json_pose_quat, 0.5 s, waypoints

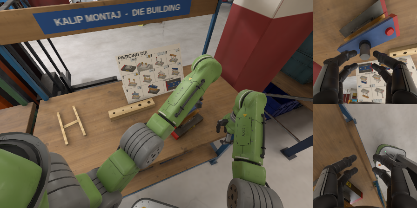R 502 -222 78, 0 0 -100, -96 -27 0, 38, tips 18 -26 146, 18 27 146, -18 27 147, -18 -27 147. L 593 -15 192, 32 11 -94, -33 95 0, 37, tips 18 26 147, 18 -27 146, -18 -26 147, -18 26 146. Base. Camera 108 18 700, 62 16 -76, 25 -97 0
{"right": {"position": [0.502, -0.222, 0.078], "rotation": [0.000, 0.797, -0.604, -0.001], "gripper": 0.038, "thumb": [0.018, -0.026, 0.146], "index": [0.018, 0.027, 0.146], "middle": [-0.018, 0.027, 0.147], "ring": [-0.018, -0.027, 0.147]}, "left": {"position": [0.593, -0.015, 0.192], "rotation": [0.172, -0.163, 0.971, 0.029], "gripper": 0.037, "thumb": [0.018, 0.026, 0.147], "index": [0.018, -0.027, 0.146], "middle": [-0.018, -0.026, 0.147], "ring": [-0.018, 0.026, 0.146]}, "base": [0.000, 0.000, 0.000]}

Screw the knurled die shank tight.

{"right": {"position": [0.511, -0.199, 0.134], "rotation": [0.000, 0.895, -0.446, -0.002], "gripper": 0.037, "thumb": [0.018, -0.027, 0.146]}, "left": {"position": [0.617, 0.011, 0.213], "rotation": [0.166, -0.163, 0.972, 0.029], "thumb": [0.018, 0.027, 0.147], "ring": [-0.018, 0.026, 0.147]}}
